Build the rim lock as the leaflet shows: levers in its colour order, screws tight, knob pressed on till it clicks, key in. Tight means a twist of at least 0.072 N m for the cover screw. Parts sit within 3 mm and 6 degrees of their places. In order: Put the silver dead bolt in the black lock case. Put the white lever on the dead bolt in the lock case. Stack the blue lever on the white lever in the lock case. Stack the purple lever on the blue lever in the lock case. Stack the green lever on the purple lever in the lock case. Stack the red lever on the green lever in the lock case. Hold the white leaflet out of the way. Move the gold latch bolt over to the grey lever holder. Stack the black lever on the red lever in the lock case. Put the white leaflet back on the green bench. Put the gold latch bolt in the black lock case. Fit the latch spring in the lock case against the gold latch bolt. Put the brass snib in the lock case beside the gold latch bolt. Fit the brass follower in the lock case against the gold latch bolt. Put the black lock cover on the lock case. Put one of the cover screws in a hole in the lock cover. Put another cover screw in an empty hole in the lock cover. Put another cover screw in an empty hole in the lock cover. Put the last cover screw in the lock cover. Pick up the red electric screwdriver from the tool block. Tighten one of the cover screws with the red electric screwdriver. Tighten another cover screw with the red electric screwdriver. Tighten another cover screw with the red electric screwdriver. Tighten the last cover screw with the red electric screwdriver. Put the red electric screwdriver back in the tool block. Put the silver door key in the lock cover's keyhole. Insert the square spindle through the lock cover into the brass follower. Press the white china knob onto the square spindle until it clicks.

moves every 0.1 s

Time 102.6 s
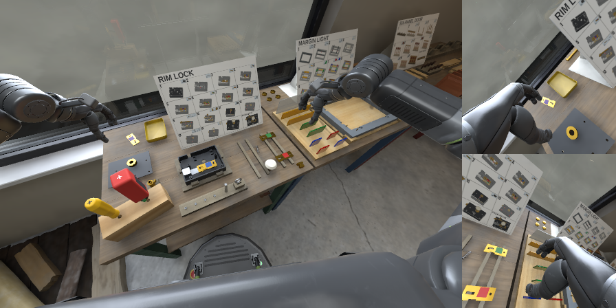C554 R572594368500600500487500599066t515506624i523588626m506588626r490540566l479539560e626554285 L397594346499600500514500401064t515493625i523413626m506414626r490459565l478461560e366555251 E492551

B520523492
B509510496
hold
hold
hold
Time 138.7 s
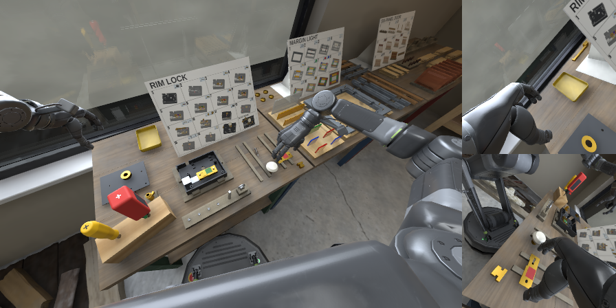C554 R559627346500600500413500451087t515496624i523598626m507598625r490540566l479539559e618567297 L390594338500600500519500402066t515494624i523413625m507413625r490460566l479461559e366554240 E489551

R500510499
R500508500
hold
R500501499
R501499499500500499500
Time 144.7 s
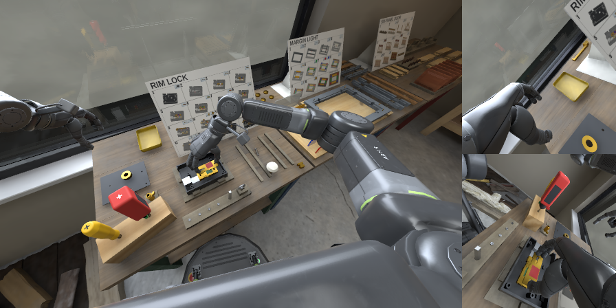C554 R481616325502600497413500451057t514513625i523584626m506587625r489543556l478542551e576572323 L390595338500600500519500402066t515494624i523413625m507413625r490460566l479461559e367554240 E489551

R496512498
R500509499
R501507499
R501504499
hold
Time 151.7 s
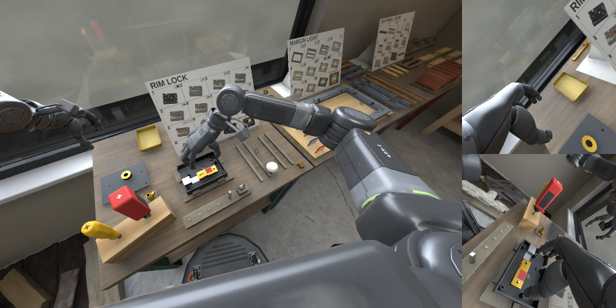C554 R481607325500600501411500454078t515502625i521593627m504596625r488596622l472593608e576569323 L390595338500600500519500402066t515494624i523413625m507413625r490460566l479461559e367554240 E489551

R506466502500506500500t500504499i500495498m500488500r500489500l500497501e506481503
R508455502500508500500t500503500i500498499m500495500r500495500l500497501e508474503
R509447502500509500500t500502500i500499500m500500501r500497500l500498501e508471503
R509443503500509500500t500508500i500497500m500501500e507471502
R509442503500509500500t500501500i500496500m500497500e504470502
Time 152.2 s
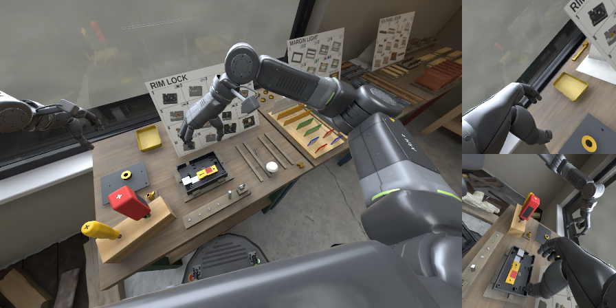C554 R484583327500600501405500468065t515510624i521589625m504590626r488587622l472590609e579557325 L390595338500600500519500402066t515494624i523413625m507413625r490460566l479461559e367554240 E489551

R509443504500510500500t500506500i500495500e503469501
R509446505500511500500t500497500i500499500e505470499
R508453512500513500500
R506462521499516500500
R503476534499521500500
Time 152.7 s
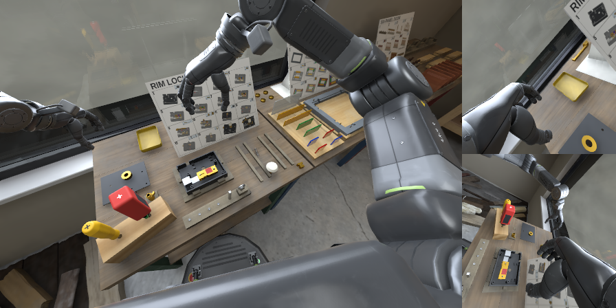C554 R487559335500600500400500492064t515507624i521587625m504587626r488587622l472589609e581542325 L390595338500600500519500402066t515494624i523413625m507413625r490460566l479461559e367554241 E489551

R500487544500524500500
R500495551501527500500
R499497555501528500500e492489501
R498499556501527500500e487488502
R495499557501525500500
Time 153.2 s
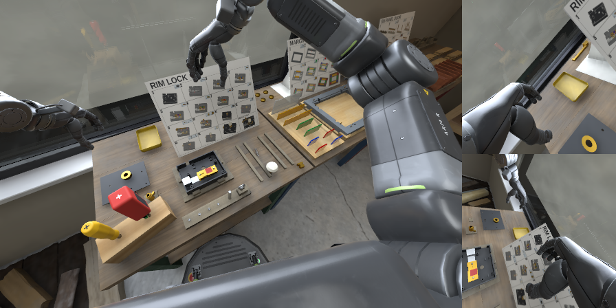C554 R486557362500600500408501538065t515507624i521587625m504587626r488587622l472589609e576536325 L390595338500600500519500402066t515494624i523413625m507413625r490460566l479461559e367554240 E489551

R492499556501522500500
R489500555501520500500
R488501554501517500500
R487501552501515500500
R488503546501513500500
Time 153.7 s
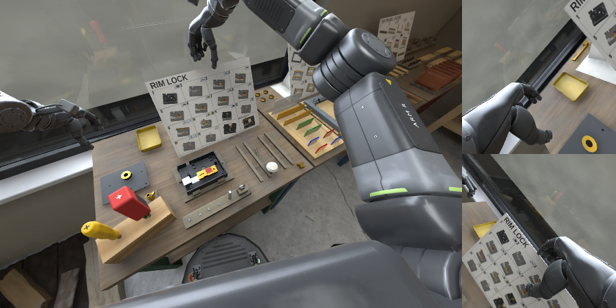C554 R480557390500600499425501566065t515507624i521587625m504587626r488587622l472589609e557533327 L390595338500600500519500402066t515494624i523413625m507413625r490460566l479461559e367554240 E489551

R490506538502511500500
R494510526502507500500
R497512514502504500500
R500511506501502500500
R501508502
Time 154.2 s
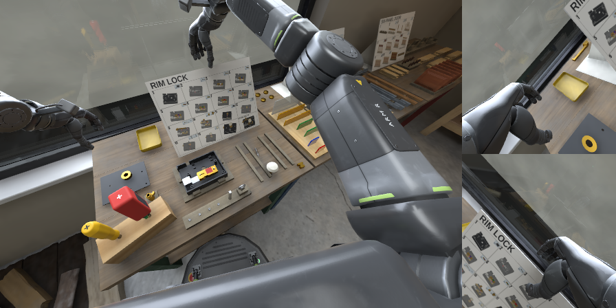C554 R477562400500600500432500573065t515507624i521587625m504587626r488587622l472589609e544534326 L390595338500600500519500402066t515494624i523413625m507413625r490460566l479461559e367554240 E489551

R501504499
R501502498
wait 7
R502498499
hold
hold
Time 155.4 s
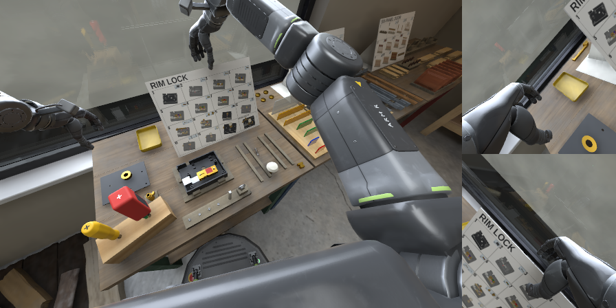C554 R477563400500600500431500573065t515507624i521587625m504587626r488587622l472589609e544534326 L390595338500600500519500402066t515494624i523413625m507413625r490460566l479461559e367554240 E489551

hold
R501500499
R501503499
R501506499
R501509500
R501513500e502504501
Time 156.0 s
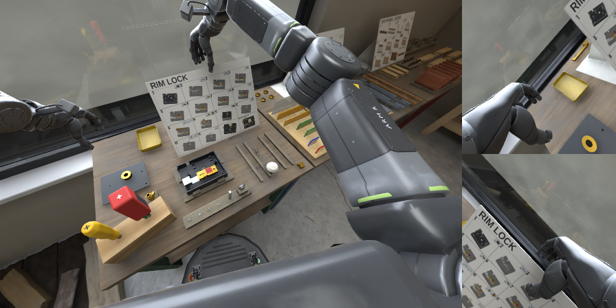C554 R477566400500600500431500573065t515507624i521587625m504587626r488587622l472589609e545536327 L390595338500600500519500402066t515494624i523413625m507413625r490460566l479461559e367554240 E489551

R501516499
R502517499
R501517499
R501514499500500501500
R501509499
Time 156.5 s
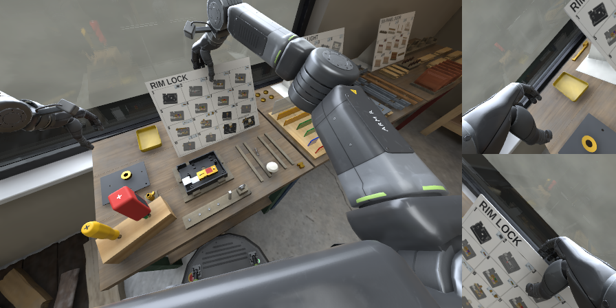C554 R477575400500600500431500573065t515507624i521587625m504587626r488587622l472589609e547540327 L390595338501600500519500402066t515494624i523413625m507413625r490460566l479461559e367554240 E489551

R502504499
hold
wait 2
Rt500505500i500494500m500495500r500495500l500496500
hold
Rt500505500i500494500m500495500r500495500l500497500
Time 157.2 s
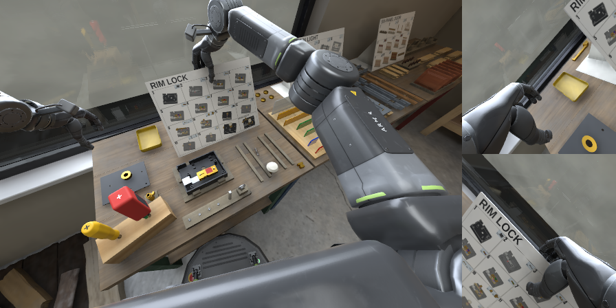C554 R477576400500600500431500573057t515511624i521582625m504583626r488583622l472585609e548541328 L390595338500600500519500402066t515494624i523413625m507413625r490460566l479461559e367554240 E489551

Rt500505500i500495500m500495500r500495500l500496500
Ri500495500m500495500r500495500l500496500
Rt500504500i500495500m500495500r500495500l500496500
Rt499504500i500496500m500494500r500495500l500496500
Rt499504500i500495500m500494500r500495500l500496500
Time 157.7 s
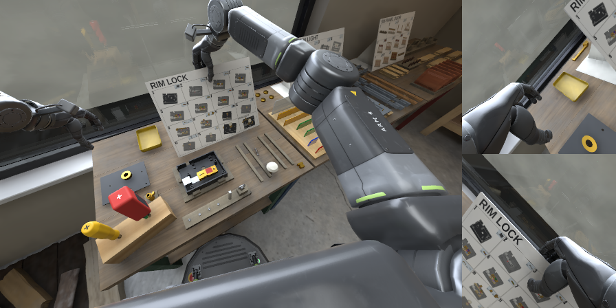C554 R477576400500600500431500573043t515517624i521575625m504575626r488576622l472580609e548541328 L390595338500600500519500402066t515494624i523413625m507413625r490460566l479461559e367554240 E489551

Rt500504500i500496500m500494500r500495500l500496500
Rt500504500i500496500m500494500r500495500l500496500
Rt500504500i500496500m500494500r500495500l500496500
Rt500504500i500496500m500494500r500495500l500496500
Rt500504500i500496500m500494500r500495500l500495500
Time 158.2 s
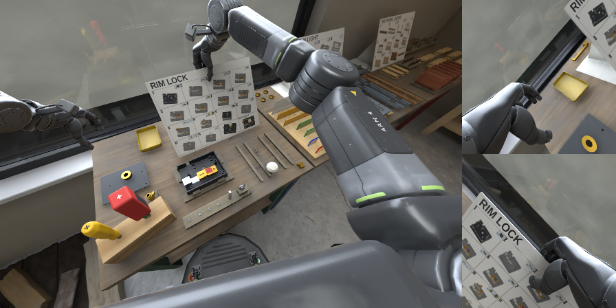C554 R477576400500600500431500573029t515523624i521568625m504565626r488568622l472573609e548541328 L390595338500600500519500402066t515494624i523413625m507413625r490460566l479461559e367554240 E489551

Rt500504500i500496500m500494500r500495500l500495500
Rt500504500i501496500m500494499r500495500l500495500
Rt500505500i501496500m500494499r500495500l500495500
Rt500505500i500496500m500495500r500495500l500494500
Rt500505500i500496500m500496500r500495500l500494500
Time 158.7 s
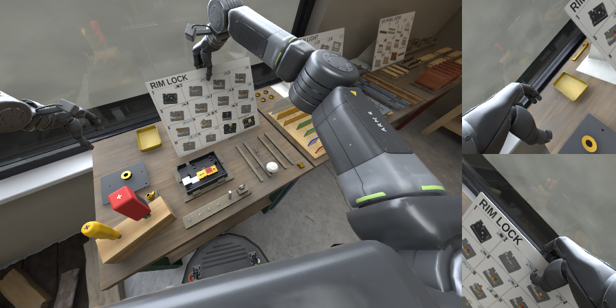C554 R477576400500600500431500573015t515529624i521562625m504556625r488560622l472565610e548541328 L390595338500600500519500402066t515494624i523413625m507413625r490460566l479461559e367554240 E489551

Rt500505500i500495500m500495500r500495500l500494500
Rt500505500i500501500r500495500l500494500
R501499498t500505500r500495500l501494500
Rt500505500m500499500l501494500
Rt500505500
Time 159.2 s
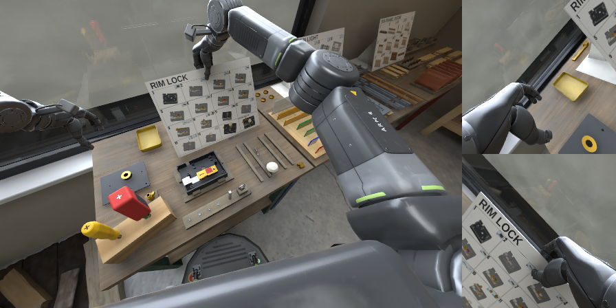C554 R477576400500600500431500573006t515537625i521562625m504552626r488552622l472555610e548541328 L390595338500600500519500402066t515494624i523413625m507413625r490460566l479461559e367554240 E489551

Rm500499499
Rt500504498i500497499m500497498
Rt500508497i500495499m500496498
Rt501511496i500494499m500495498
hold
Rm501495498r500499500l500498499
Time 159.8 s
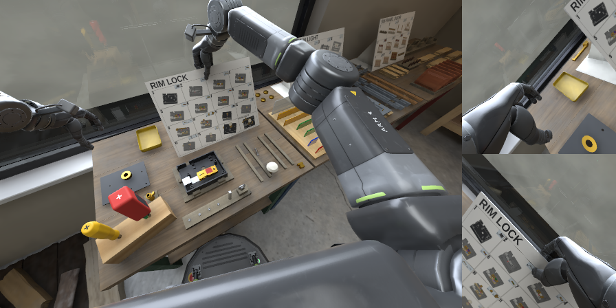C554 R477576400500600500431500573001t515539624i521558625m504552626r488551622l472553610e548541328 L390595338500600500519500402066t515494624i523413625m507413625r490460566l479461559e367554240 E489551

Rm501495498
hold
Rl501499500
hold
R503498497t501516494i499494498m500494497
R504495494t501519492i499493497m500493496l501498499
R507493489i499493497r500499500
R510490485
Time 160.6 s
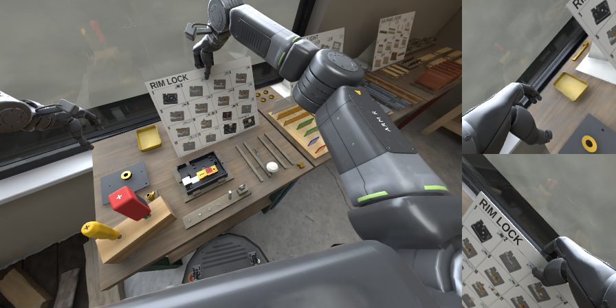C554 R478575398500600500431500573000t515540624i520557624m504551626r488551622l473552609e551541328 L390595338501600500519500402066t515494624i523413625m507413625r490460566l479461559e367554240 E489551

R512489482i500494498m501492496
R512489481t501517493r500499499
R512490480
R512491480
R511492481e519496498
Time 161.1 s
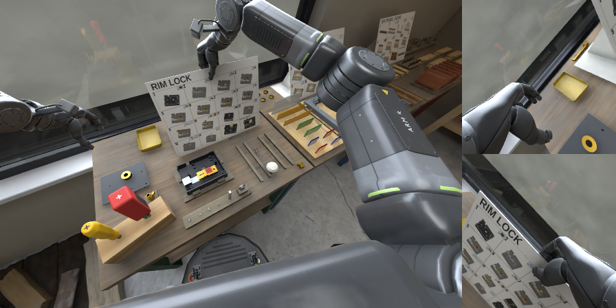C554 R483570389499600500431499573000t516541623i521557624m504552626r487550622l473551609e564540328 L390595338501600500519500402066t515494624i523413625m507413625r490460566l479461559e367554240 E489551

R510493483e517494497
R508494487
R505496493
hold
hold
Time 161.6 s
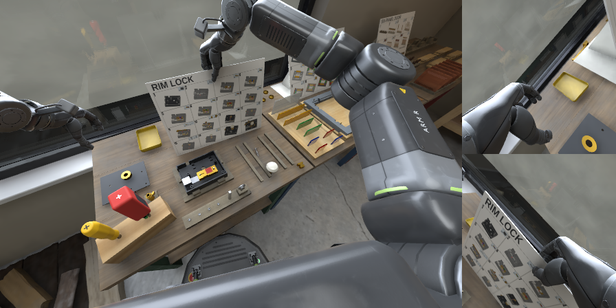C554 R486569384499600500431500573000t516541623i521557624m504551625r488550621l473551609e569538327 L390595338500600500519500402066t515494624i523413625m507413625r490460566l479461559e367554240 E489551

hold
hold
Rt500515494m501491496l499501500
R501497499
hold
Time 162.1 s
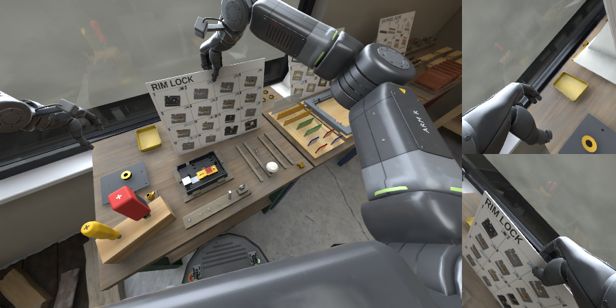C554 R486569384500600500431500573000t516541623i521557624m504551626r488550621l473552609e569538327 L390595338500600500519500402066t515494624i523413625m507413625r490460566l479461559e367554240 E489551

hold
hold
Rt501526488i499488495m500489494
Rt503534481i499483493m501487492l501499500
R501497499t503534480i499482492m502486491
